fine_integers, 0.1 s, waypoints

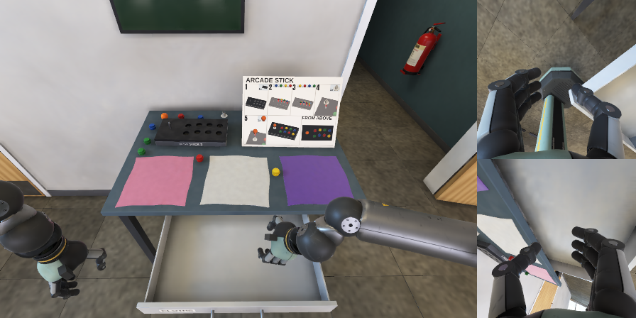R 439 -92 851, 42 27 -86, -91 14 -40, 50, tips 0 -35 145, 23 33 147, 0 33 146, -23 33 147. L 339 400 860, -1 0 -100, 63 -77 0, 50, tips 0 35 145, 23 -33 147, 0 -33 147, -23 -33 147. Base. Head 0 45. Camera 136 2 1495, 71 0 -71, 0 -100 0
43885,-9152,85120,-17713,19304,-1193,4989,0,-3470,14496,2303,3296,14659,0,3289,14649,-2303,3301,14688,33896,39978,86036,29570,10591,-196,5010,0,3487,14479,2303,-3293,14651,0,-3293,14651,-2303,-3293,14650,0,0,0,0,7849

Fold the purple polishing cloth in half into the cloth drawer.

45401,-9736,85551,-17928,19379,-1097,5021,0,-3464,14536,2303,3349,14655,0,3342,14644,-2303,3347,14684,36681,36583,86434,29276,11358,-215,4997,0,3429,14471,2303,-3276,14694,0,-3277,14694,-2303,-3277,14694,-14,-51,-1,-24,7836
